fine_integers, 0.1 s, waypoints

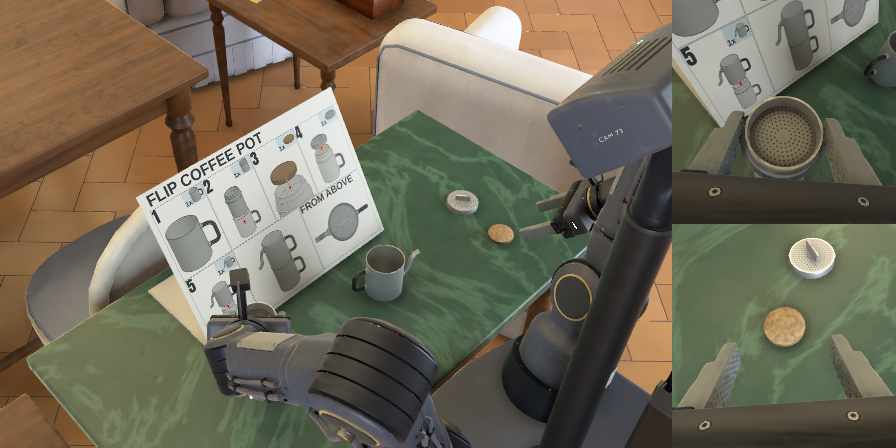R 277 -385 77, 70 18 -69, 25 -97 0, 73. L 398 180 171, 55 -54 -63, -70 -71 0, 63. Camera -210 614 1121, 50 -49 -71, -70 -72 1
27736,-38467,7707,-27762,-3607,-11889,7300,39801,18009,17071,23837,-9776,11304,6269

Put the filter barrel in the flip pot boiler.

27746,-38506,7740,-27697,-3568,-11915,7300,39691,17698,15669,23938,-9625,11326,5271
